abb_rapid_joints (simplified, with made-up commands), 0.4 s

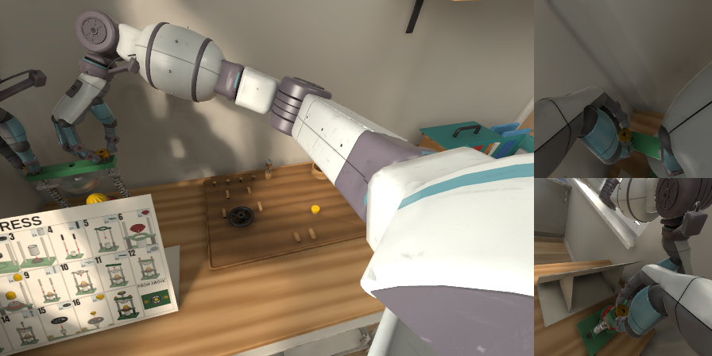R joints 101 42 -60 79 105 -85 -52, 799 -198 301, 0 0 -100, 5 100 0, 23, tips 21 36 153, 34 80 155, 9 80 154. L joints 106 14 -70 79 43 -90 64, 887 -71 302, 0 0 -100, -99 -12 0, 25, tips 21 -31 153, 34 -77 155, 9 -74 155. Torso joints 454. Base. Head -52 42. Camera 181 -66 639, 46 -59 -66, -79 -62 0
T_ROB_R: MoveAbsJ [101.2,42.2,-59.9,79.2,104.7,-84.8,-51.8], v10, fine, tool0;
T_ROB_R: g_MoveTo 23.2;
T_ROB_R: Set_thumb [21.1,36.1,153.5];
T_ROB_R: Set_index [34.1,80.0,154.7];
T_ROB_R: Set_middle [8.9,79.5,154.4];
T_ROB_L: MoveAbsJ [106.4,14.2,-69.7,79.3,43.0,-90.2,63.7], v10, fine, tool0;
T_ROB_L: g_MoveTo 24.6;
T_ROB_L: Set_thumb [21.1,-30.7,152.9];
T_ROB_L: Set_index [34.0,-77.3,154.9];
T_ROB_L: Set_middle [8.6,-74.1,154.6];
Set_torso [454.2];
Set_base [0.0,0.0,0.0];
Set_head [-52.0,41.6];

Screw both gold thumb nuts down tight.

T_ROB_R: MoveAbsJ [100.1,45.9,-60.1,86.6,97.9,-76.4,-33.5], v80, fine, tool0;
T_ROB_R: g_MoveTo 5.7;
T_ROB_R: Set_thumb [23.3,55.9,147.1];
T_ROB_R: Set_index [32.2,70.0,151.7];
T_ROB_R: Set_middle [8.1,70.7,151.5];
T_ROB_L: MoveAbsJ [105.3,16.8,-67.9,80.4,48.6,-81.5,47.4], v30, fine, tool0;
T_ROB_L: g_MoveTo 4.7;
T_ROB_L: Set_thumb [23.1,-47.9,150.0];
T_ROB_L: Set_index [32.5,-69.0,152.6];
T_ROB_L: Set_middle [8.6,-66.9,151.5];
Set_base [0.0,-0.2,0.0];
